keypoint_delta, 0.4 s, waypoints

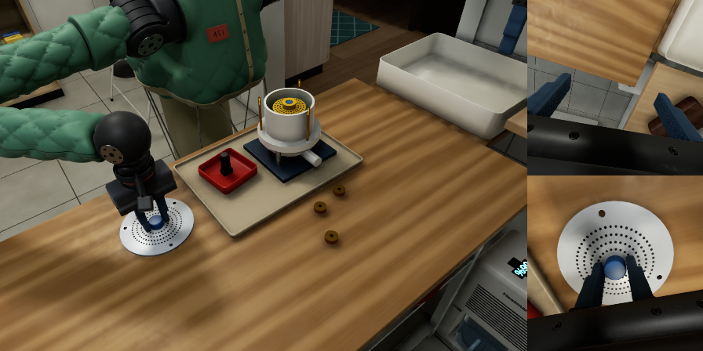R -244 585 500, 1 100 1, -81 1 -59, 29. L 409 283 613, 0 100 0, 75 0 67, 110. Camera 604, -3 69 73, 100 5 0

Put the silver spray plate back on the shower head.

R501491501489499492509499507 L500500500
